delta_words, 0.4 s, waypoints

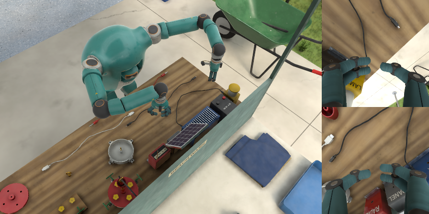R 60 1345 860, 1 100 1, 100 -1 4, 18, tips 0 -18 130, 12 17 131, -12 17 130. L 385 1348 1152, 2 100 0, 15 0 99, 18, tips 0 18 130, 12 -17 130, -12 -17 131. Base. Camera 1459, 4 83 56, 100 -5 0

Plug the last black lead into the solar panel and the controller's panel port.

R left 73 down 5 away 3 tipaway 1 cw 25 open 1t500500500i500500500m500500500 L left 44 down 5 away 31 ccw 24 tipleft 1 open 1t500500500i500500500m500500500 B500500500
